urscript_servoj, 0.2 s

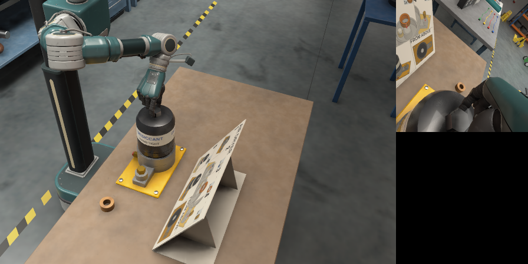R joints 122 46 -120 113 -91 109 -32, 471 -247 252, -1 0 -100, 0 -100 0, 18, tips 15 24 124, 16 68 125, 6 45 63, -10 43 56, -22 42 51. Torso joints 653. Base. Camera 877 -1124 1053, -20 71 -68, 94 32 6
servoj([2.1379, 0.7980, -2.1030, 1.9748, -1.5820, 1.8965, -0.5535])
rq_move(208)
set_thumb([0.015, 0.024, 0.124])
set_index([0.016, 0.068, 0.125])
set_middle([0.006, 0.045, 0.063])
set_ring([-0.010, 0.043, 0.056])
set_little([-0.022, 0.042, 0.051])
set_torso([0.653])
set_base([0.000, 0.000, 0.0000])

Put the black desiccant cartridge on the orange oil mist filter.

servoj([2.1458, 0.8013, -2.0990, 1.9726, -1.5770, 1.9031, -0.5635])
rq_move(136)
set_thumb([0.008, 0.000, 0.124])
set_index([0.012, 0.085, 0.126])
set_ring([-0.011, 0.043, 0.056])
set_little([-0.021, 0.041, 0.052])
set_base([0.000, 0.000, -0.0003])
